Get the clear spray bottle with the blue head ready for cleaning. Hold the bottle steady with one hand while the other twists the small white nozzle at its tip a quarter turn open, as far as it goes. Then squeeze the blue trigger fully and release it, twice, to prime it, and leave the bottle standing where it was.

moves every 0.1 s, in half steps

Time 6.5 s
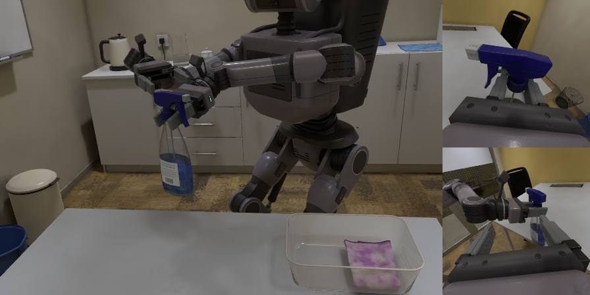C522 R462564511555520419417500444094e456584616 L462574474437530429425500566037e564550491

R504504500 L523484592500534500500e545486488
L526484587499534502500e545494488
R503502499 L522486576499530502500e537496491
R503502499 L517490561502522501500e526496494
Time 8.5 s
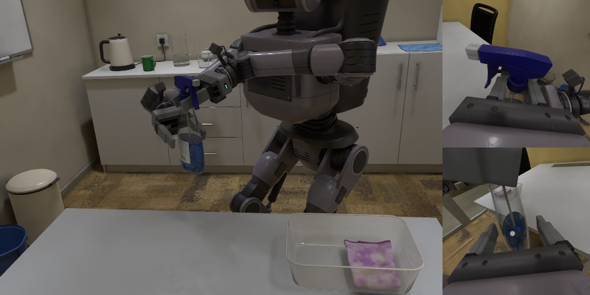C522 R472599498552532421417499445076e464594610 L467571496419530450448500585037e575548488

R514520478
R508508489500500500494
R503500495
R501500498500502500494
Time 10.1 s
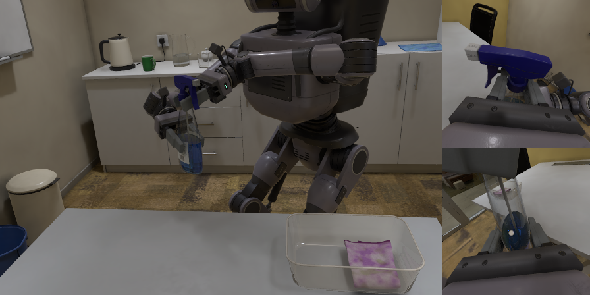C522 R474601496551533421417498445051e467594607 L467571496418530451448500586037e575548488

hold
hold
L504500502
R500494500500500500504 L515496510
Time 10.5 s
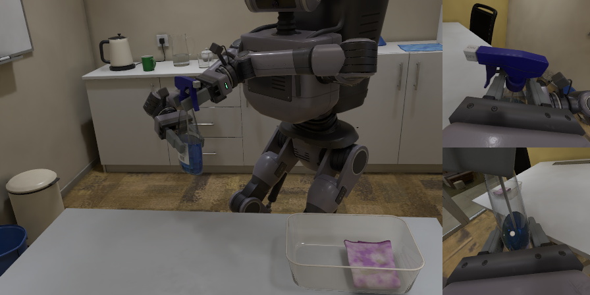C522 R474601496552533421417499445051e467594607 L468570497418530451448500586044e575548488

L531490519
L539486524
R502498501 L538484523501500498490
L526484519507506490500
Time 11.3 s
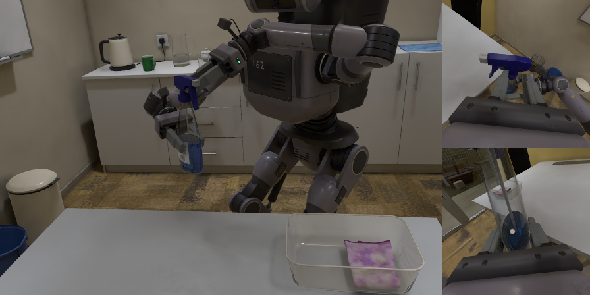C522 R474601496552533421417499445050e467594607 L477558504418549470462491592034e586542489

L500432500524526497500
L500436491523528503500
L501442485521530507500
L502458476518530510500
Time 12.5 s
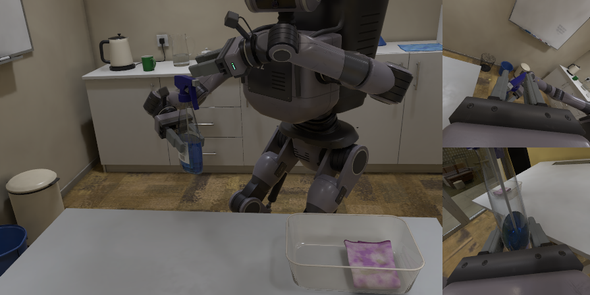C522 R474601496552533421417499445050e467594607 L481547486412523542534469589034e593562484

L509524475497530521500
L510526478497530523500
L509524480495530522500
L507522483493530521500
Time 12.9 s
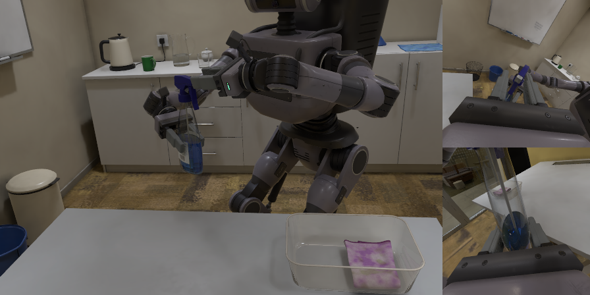C522 R474601496552533421417499445050e467594607 L483552481421511561558479579034e586570484

L506518489493530521500
L506516494495528522500
L505512496493526521500
L504506500494522519500
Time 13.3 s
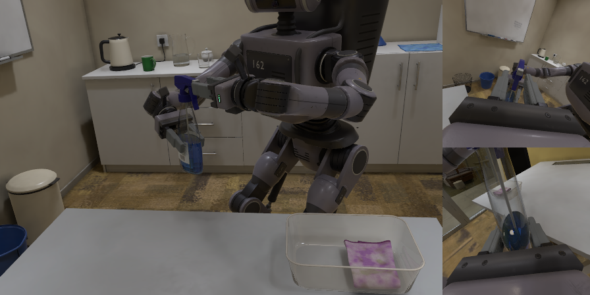C522 R474601496552533421417499445050e467594607 L485556480435502576576494565034e573572485

L503502504496518516500
L503500504497514510500
L500500504497508505500
L499500502
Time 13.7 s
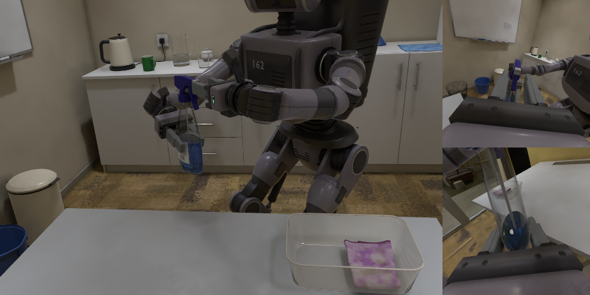C522 R474601496552533421417499445050e467594607 L485556480442499581581501558034e565571488

hold
L500500500500502500500
hold
hold
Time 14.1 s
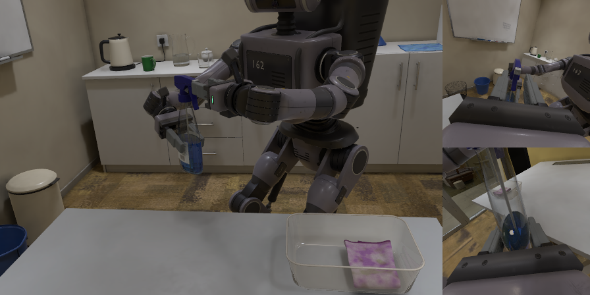C522 R474601496552533421417499445050e467594607 L485556480442499582582501558034e564570488

hold
L495500513500500500492
L488502523499500502500
L487502525
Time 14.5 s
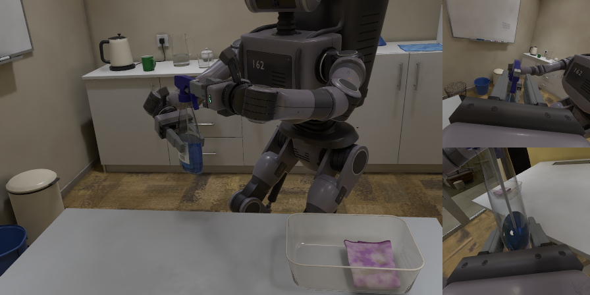C522 R474601496552533421417499445050e467594607 L483556483442499582582502558034e565572488

L487502525
L489500521
L490500518
L493500512500502500500
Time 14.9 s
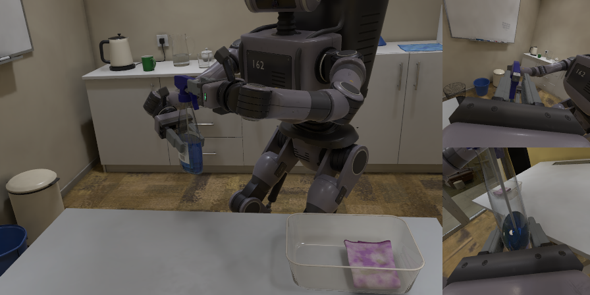C522 R474601496552533421417499445050e467594607 L480556488443499582582502557026e567574487

L494500506
hold
hold
L502500501500500500492
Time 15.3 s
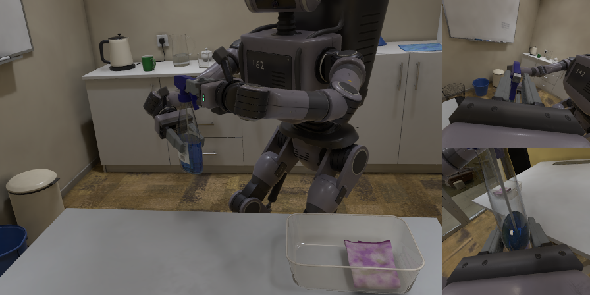C522 R474601496552533421417499445050e467594607 L480556488443499582582502557026e566574488

Le505496498
hold
L500498500
hold
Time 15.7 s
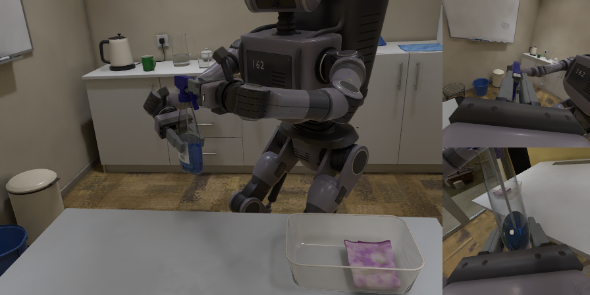C522 R474601496552533421417499445050e467594607 L480556488443499582582502557018e566573487

L499500502500500500492
hold
L500500500500500500494
hold
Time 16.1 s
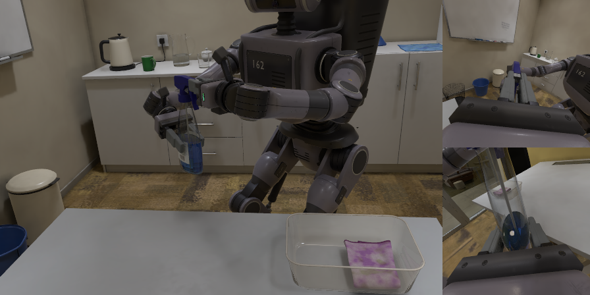C522 R474601496552533421417499445050e467594607 L480556488443499582582502557013e566573487

R500498500
hold
hold
L502500501512500482500
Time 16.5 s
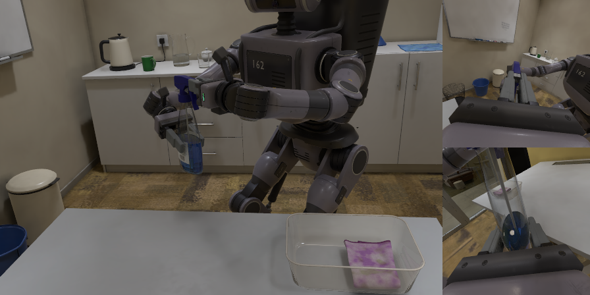C522 R474601496552533421417499445050e467594607 L480557488443499582582500557013e566573487

L502500501527500462500
L500500500539500446500
L499498502543500437500
L499498502546500432500
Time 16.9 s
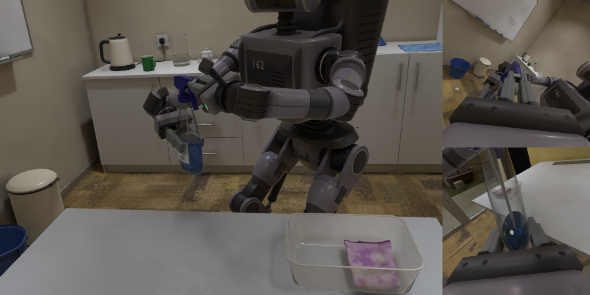C522 R474601496552533421417499445050e467594607 L480556488443499582571450549013e567572487

L500500500546500432500
L500502500546500432500
L500502500547500430500
Re500500500 L500500500547500430500e505486498
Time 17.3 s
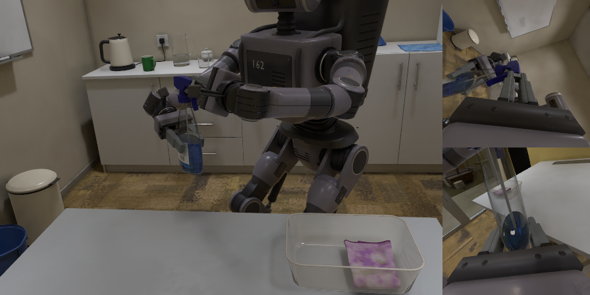C522 R474601496552533421417499445050e467594607 L480556488443499582534408522013e568571487

L500500500545500434500
L500502500537500445500
L497502501527500458500
L497502501517500473500
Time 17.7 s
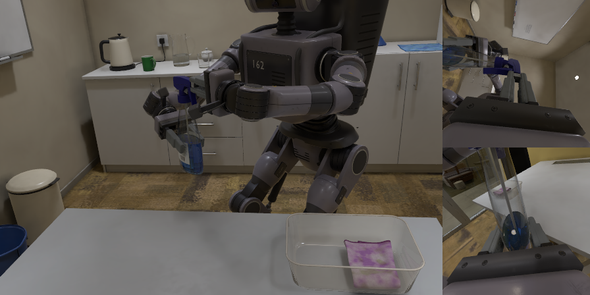C522 R474601496552533421417500445051e467594607 L480556488443498582498400497014e568569487

L499502502510500482500
hold
L501504503503502495500
hold
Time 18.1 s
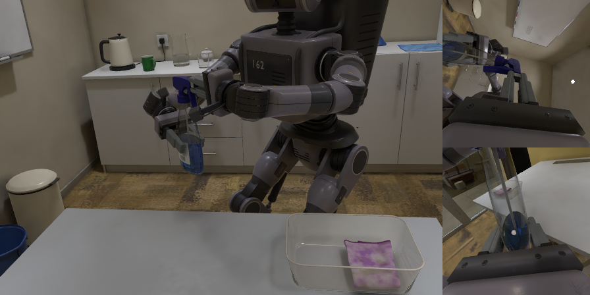C522 R474601496552533421417500445050e467594607 L480556488443498582494400494014e568568487

hold
L501502503502502496514
hold
hold
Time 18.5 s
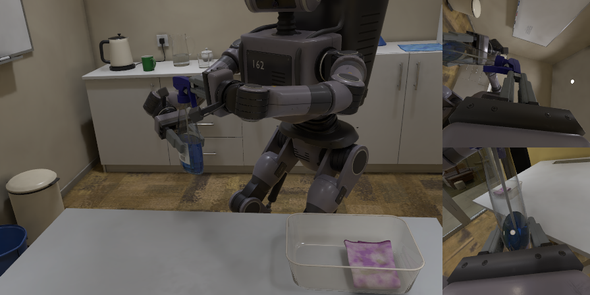C522 R474601496552534421417500445050e467593607 L480556488443498582494400494016e568568487

R500496500497500501500
L501500503
hold
L504500497
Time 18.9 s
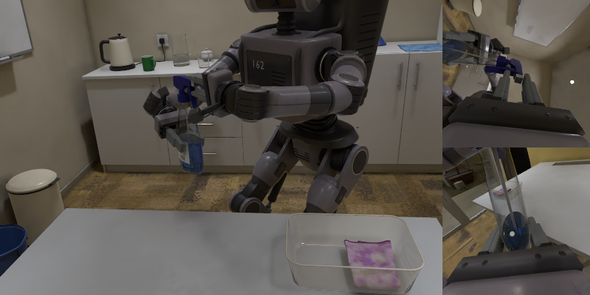C522 R474601496552533421417499445050e467594607 L480557488443499582492401493028e568568487

L514500483
L522500469497498501540
L518502476486492501540
L511506488472488501540
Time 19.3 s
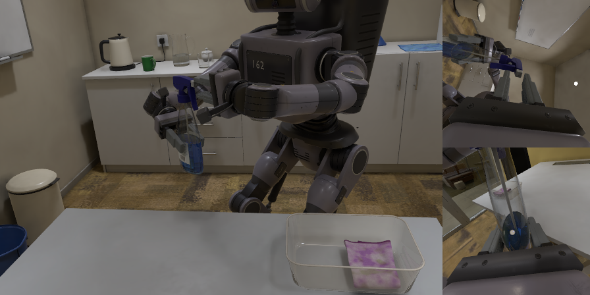C522 R474601496552533421417499445050e467594607 L484557483440504580493400500028e570567486

L510510494466486500540
L510514494466484500540
L514516496468484501540
R500498500 L516516500468486501526
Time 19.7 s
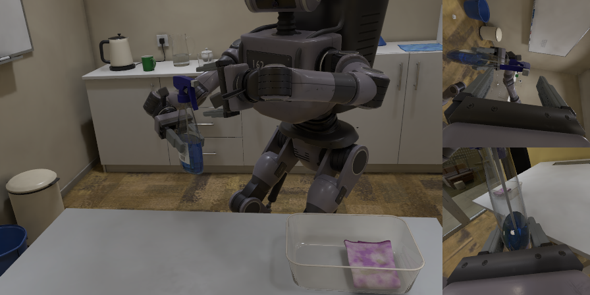C522 R474601496552533421417499445050e467594607 L486560482431524569491403524094e581565484

L519518503467486502500
L520518504467486502500
L520518504468486501500
L519518506468484501500
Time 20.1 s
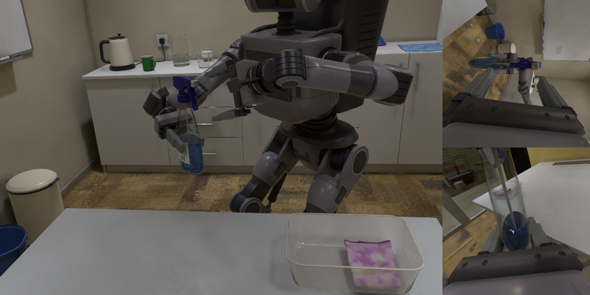C522 R474601496552533421417499445050e467594607 L490564483424539552488413547094e593563484

L520520509468484501500
L521518511468486501500
L518518512468486501500
L517516514467484502500
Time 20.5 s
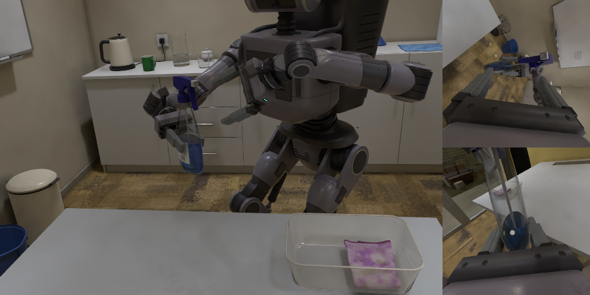C522 R474601496552533421417499445050e467594607 L494568485419549531482427566094e605563485

L514516517467484502500
L511514517468486501500
L507512517468486501500e523488508
L503510520468484501500
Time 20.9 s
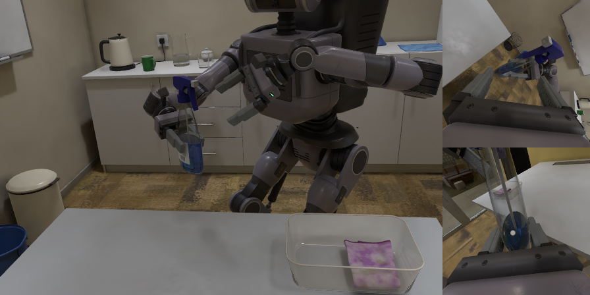C522 R474601496552533421417499445050e467594607 L496571489416553508474445579094e612561487

L497506521468484501500
L492504523468484501500
L486500522468484501500
L479494523467484502500
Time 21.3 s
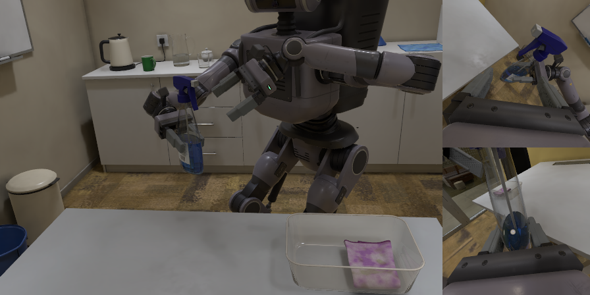C522 R474601496552533421417499445050e467594607 L494572494416552485463466587094e610559487

L471490520467484502500
L464488519468484501500
L457484516470482502500
L454482514469482503500
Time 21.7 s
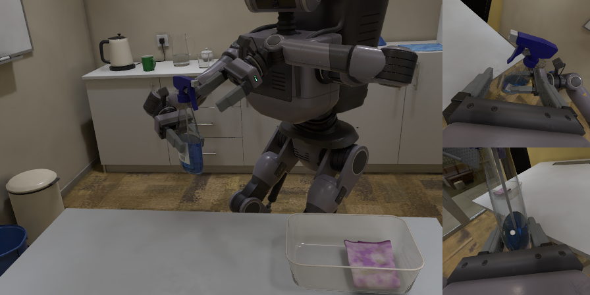C522 R474601496552533421417499445050e467594607 L485569498419544462452487587094e596553485

L459486508473486504500
L470490502478488502500
L481496497487492500500
L490500497491496500500
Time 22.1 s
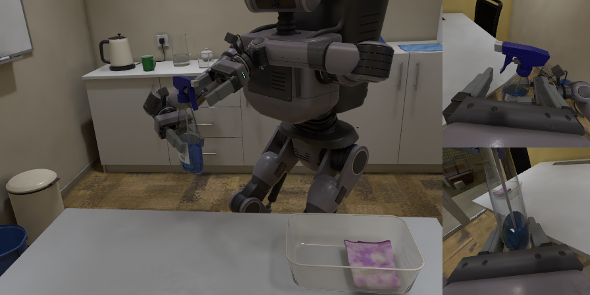C522 R474601496552533421417499445050e467594607 L479567499422538450446499584094e583550486

L497500496496498500500
hold
hold
hold
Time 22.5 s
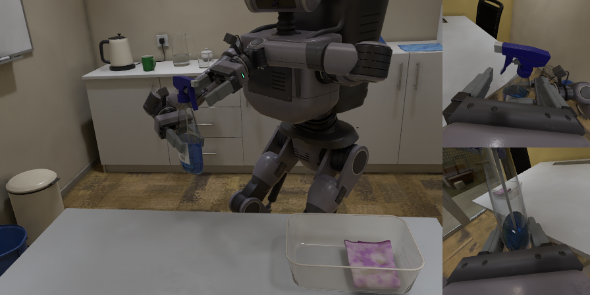C522 R474601496552533421417499445050e467594607 L479567498422537449445500584094e582550486

L487506491
L474512481e488502500
L469514478500502500500e486502501
L469510481e486504501
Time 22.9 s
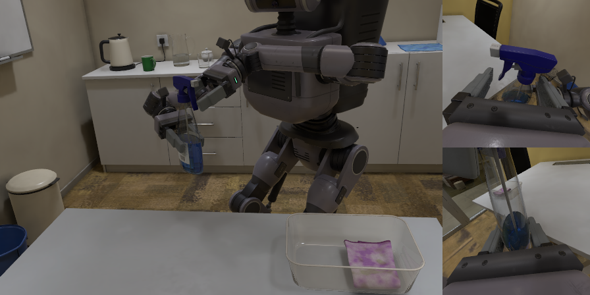C522 R474601496552533421417499445050e467594607 L474569494422537450446500584094e580550486

L475512484
L482510488
L490504493502500501500
L494500499502500501460
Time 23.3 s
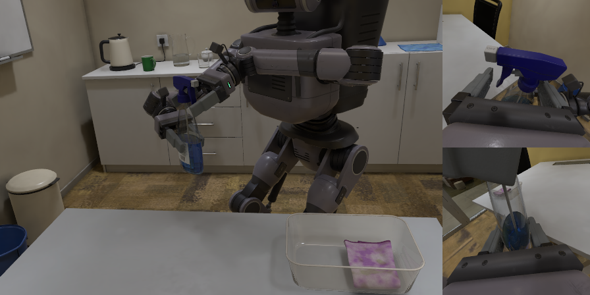C522 R474601496552533421417499445050e467594607 L470571492422537450446499584094e578552486

L493500505500500500460
L493500508500500500460
L496500507
L500500504500502500481
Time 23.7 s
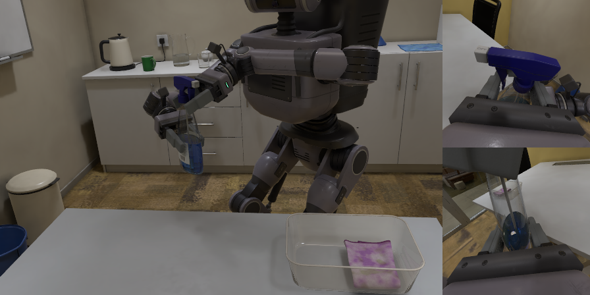C522 R474601496552533421417499445050e467594607 L469571493422537450446499584058e576552487

hold
L502500501500500500490
hold
hold
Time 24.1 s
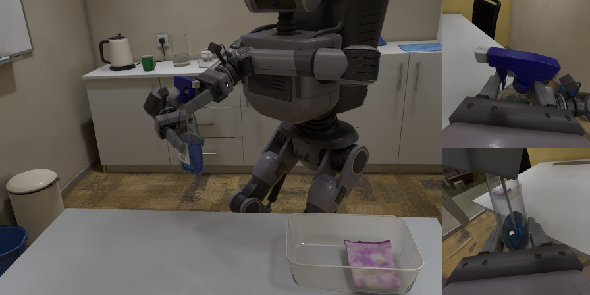C522 R474601496552533421417499445050e467594607 L469571493422537450446499584058e576552487

hold
L503500495500500500527
L507500492500500500530
L507500492
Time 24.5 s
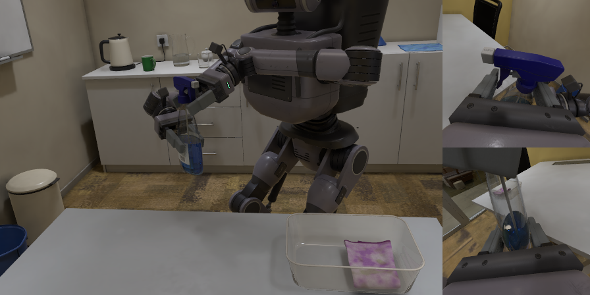C522 R473601496552533421416499445050e467594607 L470571492421537450446498584086e577552486

hold
hold
hold
hold
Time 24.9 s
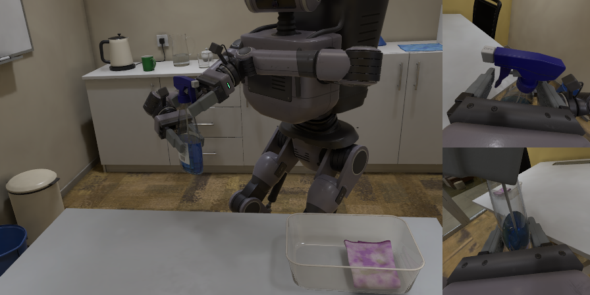C522 R474601496552533421417499445050e467594607 L470571492421537450446499584088e577552486

L497498505500500500463
L495498509500500500460
L496498507
L498500504
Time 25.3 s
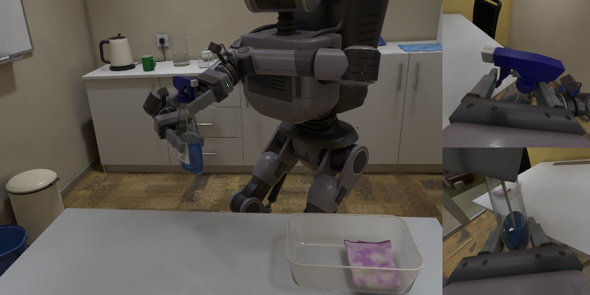C522 R474601496552533421417499445050e467594607 L469571493422537450446499584063e576552487

hold
hold
hold
hold
